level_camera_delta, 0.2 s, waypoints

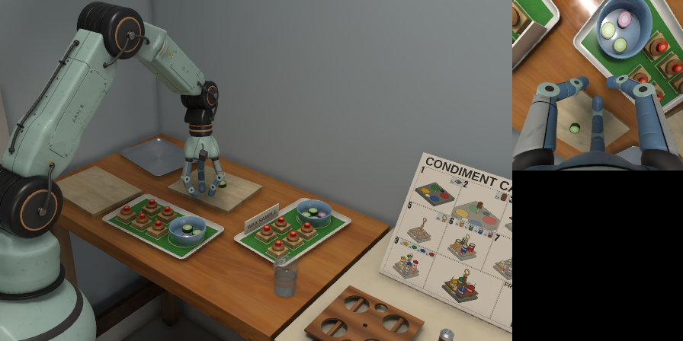R -121 779 1315, 3 97 -23, -93 12 36, 30, tips 0 -24 147, 20 11 147, -20 11 146. Base. Camera 1663, 1 48 88, 100 -3 0

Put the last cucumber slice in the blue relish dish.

R529501594520500503499t500500500i500500500m500500500 B500500500
